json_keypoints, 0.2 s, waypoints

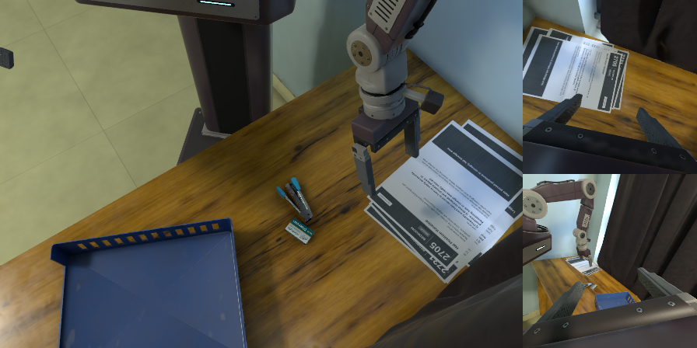R 424 -151 409, 9 97 -24, 88 4 47, 110. L 302 438 125, 24 32 -92, 79 -62 0, 110. Camera 692 286 792, -45 -11 -89, -19 98 -3
{"right": {"points": [413.7, -267.2, 437.4, 366.5, -153.4, 378.7, 481.4, -148.7, 439.4]}, "left": {"points": [273.0, 399.8, 235.4, 353.6, 397.9, 125.2, 251.2, 478.1, 125.8]}}

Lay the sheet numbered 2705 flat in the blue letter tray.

{"right": {"points": [413.9, -267.0, 437.2, 366.7, -153.2, 378.6, 481.5, -148.5, 439.4]}, "left": {"points": [266.4, 403.5, 228.3, 331.9, 414.4, 118.6, 261.1, 470.0, 118.8]}}
